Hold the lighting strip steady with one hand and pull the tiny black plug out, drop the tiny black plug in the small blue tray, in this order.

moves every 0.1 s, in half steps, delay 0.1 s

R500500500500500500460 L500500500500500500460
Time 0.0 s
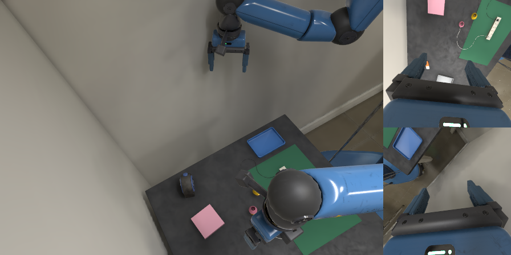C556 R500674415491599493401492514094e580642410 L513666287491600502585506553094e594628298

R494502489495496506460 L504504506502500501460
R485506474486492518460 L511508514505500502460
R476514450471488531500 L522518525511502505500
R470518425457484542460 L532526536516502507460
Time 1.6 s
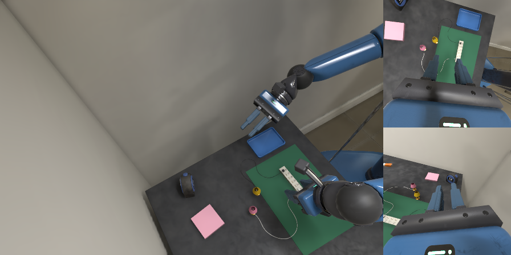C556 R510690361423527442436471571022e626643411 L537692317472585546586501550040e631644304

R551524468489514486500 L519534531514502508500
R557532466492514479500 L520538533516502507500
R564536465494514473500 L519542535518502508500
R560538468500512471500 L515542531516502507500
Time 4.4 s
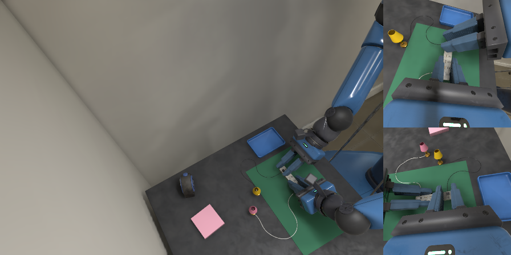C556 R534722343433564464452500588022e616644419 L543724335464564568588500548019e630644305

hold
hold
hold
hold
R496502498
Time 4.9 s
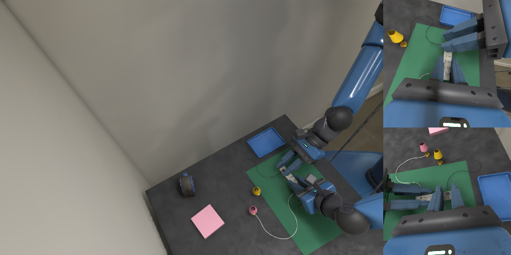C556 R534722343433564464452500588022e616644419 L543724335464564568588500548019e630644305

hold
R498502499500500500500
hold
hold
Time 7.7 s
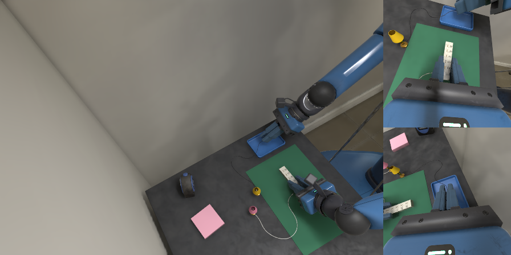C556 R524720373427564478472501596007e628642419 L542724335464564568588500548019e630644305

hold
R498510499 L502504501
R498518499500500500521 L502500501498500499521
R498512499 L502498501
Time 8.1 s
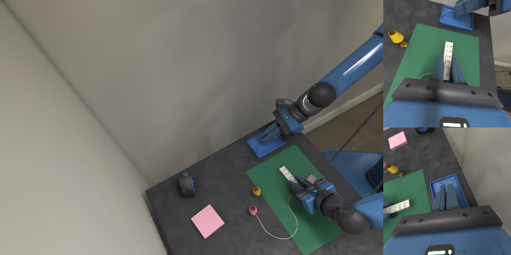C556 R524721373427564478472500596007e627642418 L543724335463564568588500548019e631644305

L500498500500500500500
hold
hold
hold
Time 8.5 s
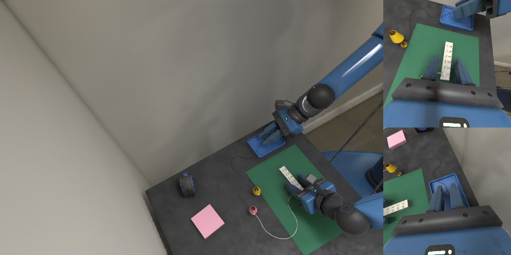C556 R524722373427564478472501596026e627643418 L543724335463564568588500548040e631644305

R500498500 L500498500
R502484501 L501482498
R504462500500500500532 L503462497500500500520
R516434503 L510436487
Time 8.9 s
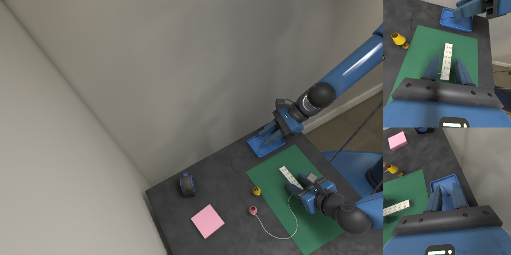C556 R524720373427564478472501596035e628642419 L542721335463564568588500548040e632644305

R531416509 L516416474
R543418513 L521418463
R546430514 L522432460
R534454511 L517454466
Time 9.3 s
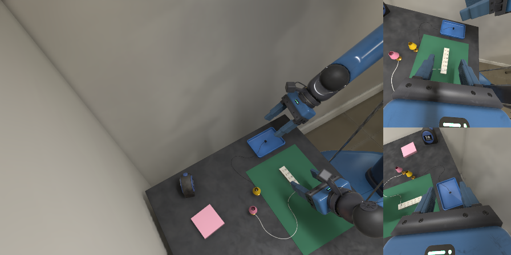C556 R532702375427564478472501596060e637638425 L546704328463564567588500548060e642645306

R522474505 L510474478
R510490502 L502490490
R502498501
L500500500
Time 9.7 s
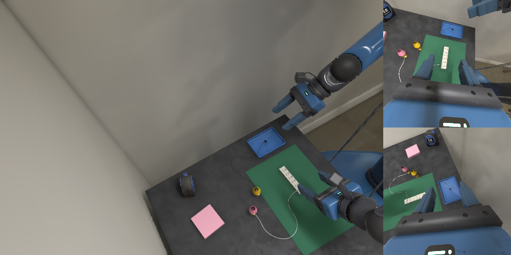C556 R536697376427564478472501596060e642635431 L548699324463564568588500548060e645646307

hold
hold
hold
hold
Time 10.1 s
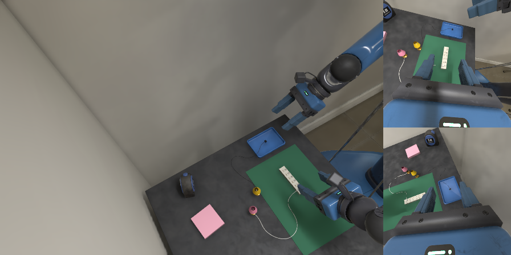C556 R536697376427564478472501596060e642635431 L548699324463564568588500548060e645645307

R502500501
hold
R502498501
hold
hold
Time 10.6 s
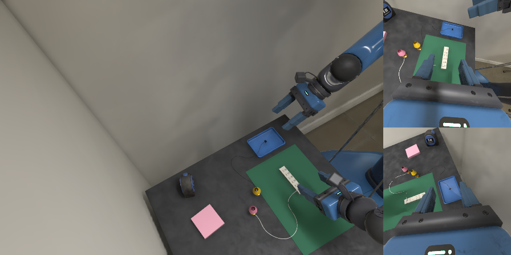C556 R536697376427564478472501596060e643635431 L548699324463564568588500548060e645646307

hold
hold
hold
hold
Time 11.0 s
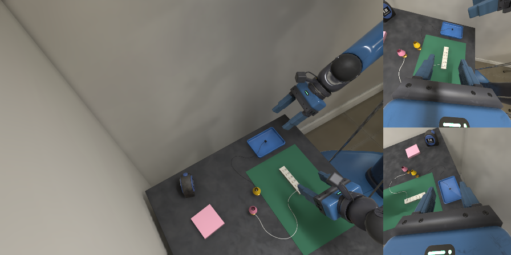C556 R536697376427564478472501596060e643635431 L548699324463564568588500548060e645645307

hold
R500500500
hold
hold
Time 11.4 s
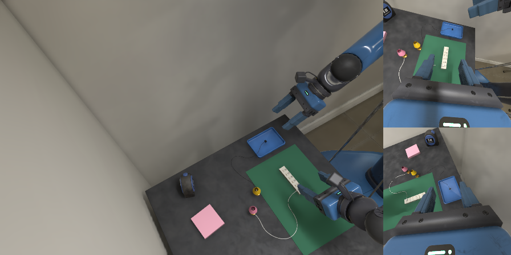C556 R536697376427564478472501596060e643635431 L548699324463564568588500548060e645645307

done
